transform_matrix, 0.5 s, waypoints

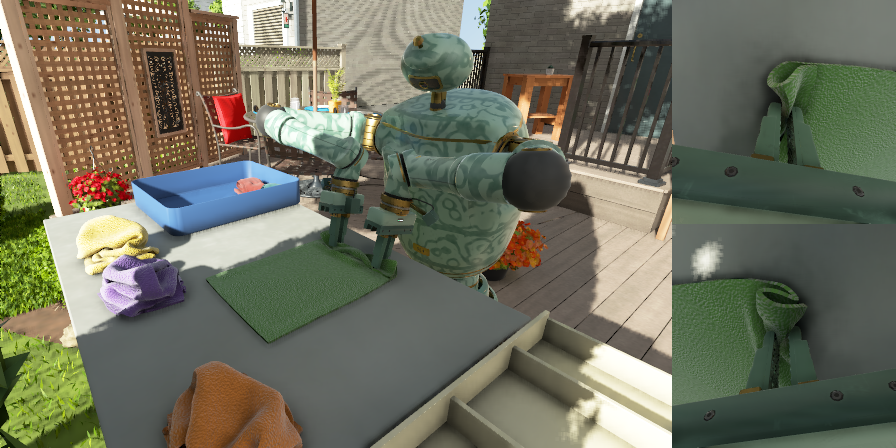R 432 -53 819, 25 10 -96, -96 -9 -26, 12. L 423 89 819, 26 -3 -97, 97 2 26, 9. Base. Camera 975 620 1232, -58 -72 -39, -78 62 1
right matrix: 0.111 -0.961 0.254 0.432 -0.991 -0.088 0.100 -0.053 -0.074 -0.263 -0.962 0.819; gripper: 0.012
left matrix: -0.011 0.967 0.256 0.423 0.999 0.020 -0.032 0.089 -0.036 0.255 -0.966 0.819; gripper: 0.009
base: 0.000 0.000 0.000

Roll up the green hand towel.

right matrix: 0.112 -0.960 0.256 0.434 -0.991 -0.088 0.102 -0.053 -0.076 -0.265 -0.961 0.818; gripper: 0.006
left matrix: -0.011 0.967 0.253 0.425 0.999 0.020 -0.029 0.088 -0.033 0.253 -0.967 0.819; gripper: 0.006
